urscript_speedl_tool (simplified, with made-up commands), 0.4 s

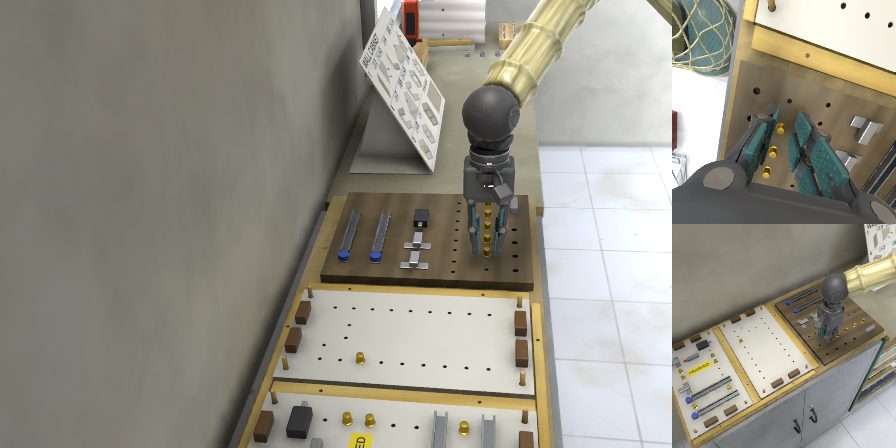R 201 698 1065, 0 100 0, -98 0 18, 24. Base. Camera 777, -4 52 85, 100 9 0

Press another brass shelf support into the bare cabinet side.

speedl(in_tool([-0.001, 0.000, 0.032, 0.00, 0.00, 0.00]), a=5)
rq_move(200)
set_base([0.000, 0.000, 0.000])
